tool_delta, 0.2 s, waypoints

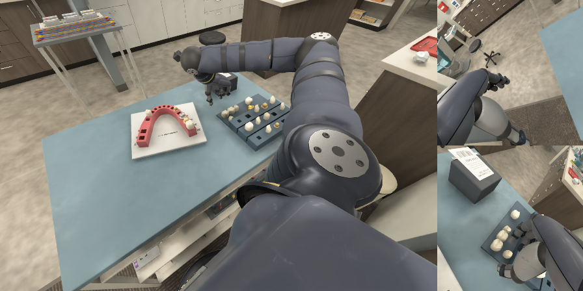R -10 440 579, 0 100 0, 69 0 72, 24, tips 15 20 125, 15 74 125, 6 44 74, -10 41 66, -21 39 60. L -470 252 -9, 0 100 0, 78 0 -62, 96, tips 15 12 123, 21 -106 124, 4 -106 125, -13 -107 122, -28 -104 102. Base. Head -52 52. Camera 563, 0 79 62, 100 0 0

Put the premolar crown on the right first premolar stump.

R466528510500499500499t500499500i500500500m500500500r500500500l500500500 L500500500500500500500 B500500500
